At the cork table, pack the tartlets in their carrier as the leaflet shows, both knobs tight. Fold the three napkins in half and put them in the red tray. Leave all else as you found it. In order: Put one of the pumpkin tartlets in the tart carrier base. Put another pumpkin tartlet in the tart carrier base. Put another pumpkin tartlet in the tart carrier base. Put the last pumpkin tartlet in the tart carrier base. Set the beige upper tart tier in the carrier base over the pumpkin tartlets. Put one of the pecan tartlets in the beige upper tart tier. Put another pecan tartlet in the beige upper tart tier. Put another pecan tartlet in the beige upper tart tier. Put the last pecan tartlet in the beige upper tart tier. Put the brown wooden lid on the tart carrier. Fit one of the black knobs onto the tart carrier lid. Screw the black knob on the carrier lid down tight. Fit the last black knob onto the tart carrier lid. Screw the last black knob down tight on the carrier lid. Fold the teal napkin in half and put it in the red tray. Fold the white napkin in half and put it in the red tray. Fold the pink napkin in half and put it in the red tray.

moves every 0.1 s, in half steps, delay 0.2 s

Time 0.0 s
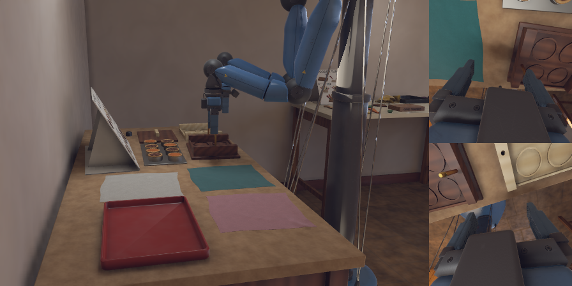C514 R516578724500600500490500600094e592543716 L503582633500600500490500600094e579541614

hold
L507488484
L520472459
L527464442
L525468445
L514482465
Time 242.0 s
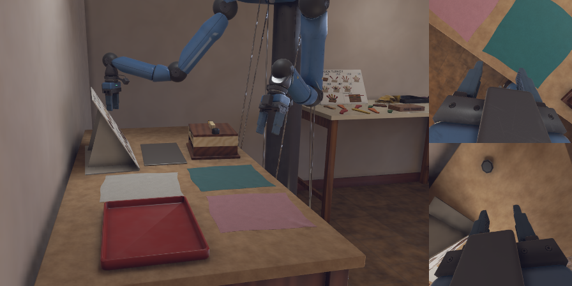C514 R381580739500600500529500596047e460533736 L550574590476590463438515577064e604552673

R500538500e500540500 L500536500e500540500
R500538500e500540500 L500538500e500540500
R500536500e500540500 L500538500e500540500
R500538500e500540500 L501538501e500540500
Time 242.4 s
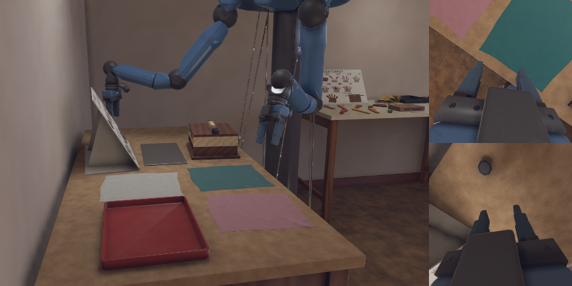C514 R381590739500600500529500596047e460542736 L550585590476590463438515577064e605561673

R500540500e500540500 L501538501e500540500
R500534500e500540500 L500534500e499540499
R500522500e497536500 L500522500e497538494
L500508500
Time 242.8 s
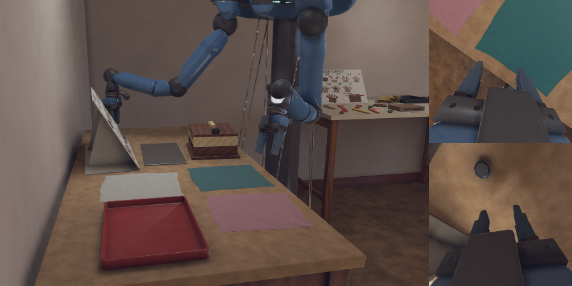C514 R381598739500600500529500596047e460551736 L550592590476590463438515577064e605569673

hold
hold
R503502500
hold
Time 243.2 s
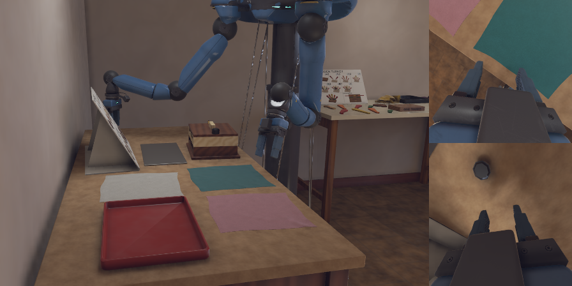C514 R381601739500600500529500596047e460556736 L550595590476590463438515577064e604574672

R497502500
R483502501
R469504501
R456506501
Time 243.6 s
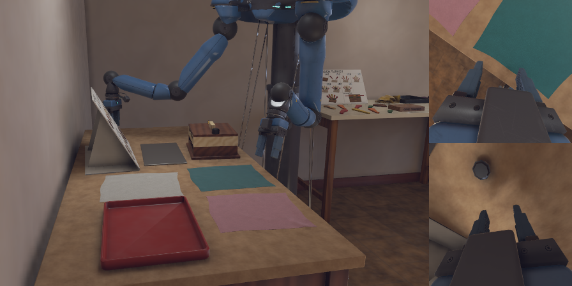C514 R381601739500600500529500596047e460555736 L550595590476590463438515577064e604574673

R445506501
R442506501
R445510501
R459516500
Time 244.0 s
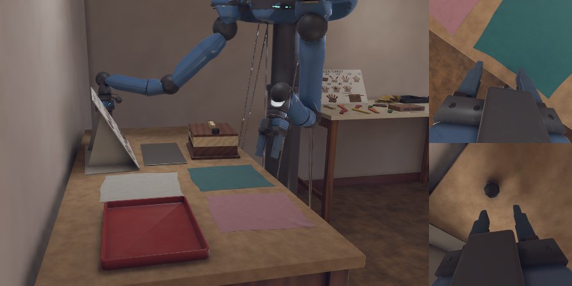C514 R370602740500600500529500596047e452548736 L550595590476590463438515577064e604574673

R476520500
R492514500
R497502500499500501500
hold
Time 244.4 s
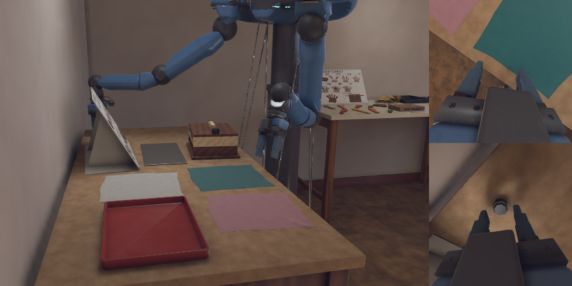C514 R363606740501600500529500596047e442537736 L550595590476590463438515577064e604574673

hold
R501508501
R500516500
R499520501
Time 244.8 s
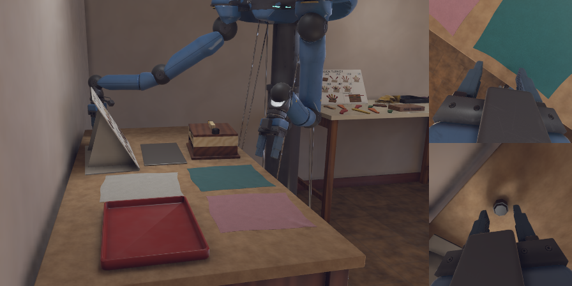C514 R363606740500600500529500596047e442536737 L550595590476590463438515577064e604574673

R499522501
R500520500
R500516500
hold
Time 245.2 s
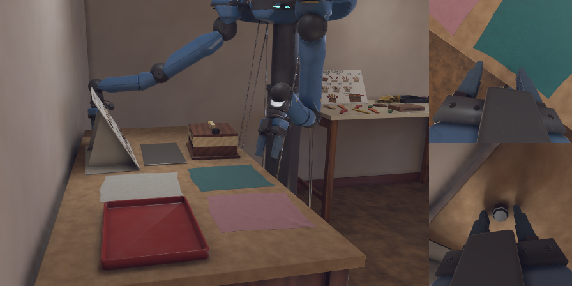C514 R362611740500600500529500596047e440535737 L550595590476590463438515577064e604574673

hold
hold
R500500500501500499460
R500500500501500499460
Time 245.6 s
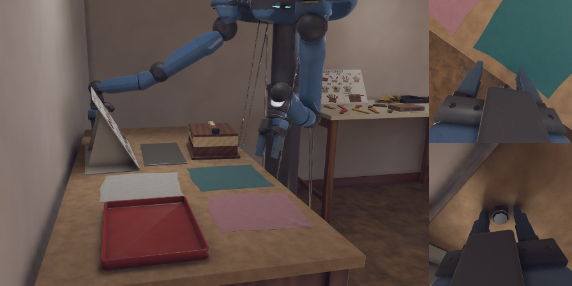C514 R362613740500600500529500596047e440534737 L550595590476590463438515577064e604574673

R500498500500500500460
hold
R500500500500500500461
hold
